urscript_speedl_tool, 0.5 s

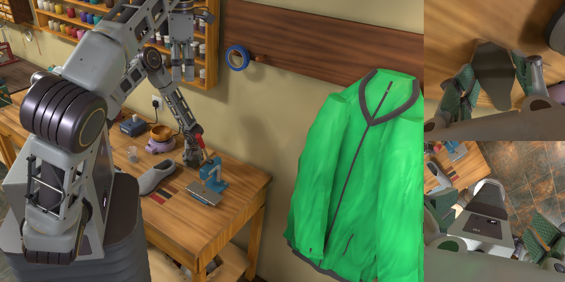R -69 347 807, 0 100 0, 12 0 -99, 112. L -81 1099 1407, -4 95 32, -99 1 -15, 65. Camera 2002, 1 57 82, 100 -2 0

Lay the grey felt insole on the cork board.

speedl(in_tool([0.000, 0.000, 0.000, 0.00, 0.00, 0.00]), a=5) # right
rq_move(0) # right
speedl(in_tool([0.000, 0.000, 0.000, 0.00, 0.00, 0.00]), a=5) # left
rq_move(15) # left
